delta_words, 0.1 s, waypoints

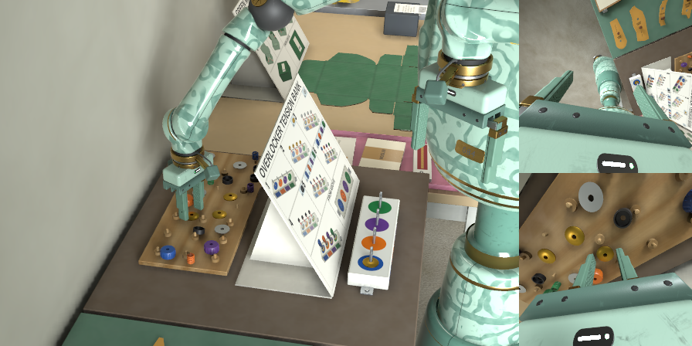R -152 1049 1536, 1 100 1, -60 1 -80, 38. L 263 614 1025, 0 100 0, -66 0 75, 110. Base. Camera 1080, 0 53 85, 100 1 0

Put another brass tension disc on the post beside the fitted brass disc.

R down 8 tipaway 0 L right 0 B500500501
